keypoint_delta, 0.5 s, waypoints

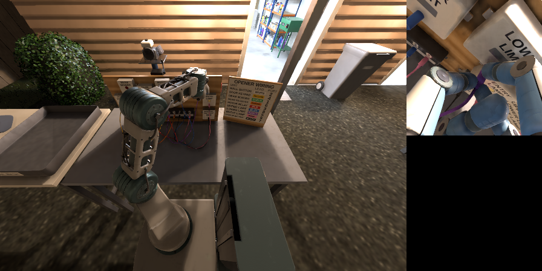R -26 442 728, -1 72 69, 100 0 0, 1, tips 0 -8 156, 26 0 158, 0 12 156, 24 0 99. Base. Head -90 48. Camera 726, 0 74 67, 100 0 0

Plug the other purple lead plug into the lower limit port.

R500499510504500500495499500t500505498i500500499m500494497r500500500 B500500501 E501500
